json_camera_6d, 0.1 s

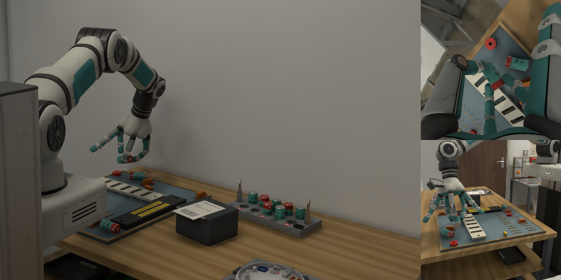R -267 45 1937, -36 83 43, 59 56 -58, 37, tips 0 -23 145, 104 -33 137, 19 22 146, -19 21 146, -100 -32 140. Base. Camera 644, 4 -97 -26
{"arm": {"position": [-0.267, 0.045, 1.937], "rotation": [0.722, -0.043, 0.691, 0.589, 0.562, -0.581], "gripper": 0.037, "thumb": [0.000, -0.023, 0.145], "index": [0.104, -0.033, 0.137], "middle": [0.019, 0.022, 0.146], "ring": [-0.019, 0.021, 0.146], "little": [-0.100, -0.032, 0.140]}, "base": [0.000, 0.000, 0.000]}

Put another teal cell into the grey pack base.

{"arm": {"position": [-0.265, 0.041, 1.935], "rotation": [0.717, -0.046, 0.695, 0.568, 0.617, -0.545], "gripper": 0.023, "thumb": [0.000, -0.023, 0.145], "index": [0.104, -0.033, 0.137], "middle": [0.015, 0.021, 0.145], "ring": [-0.014, 0.020, 0.145], "little": [-0.104, -0.033, 0.137]}, "base": [0.000, 0.000, 0.000]}
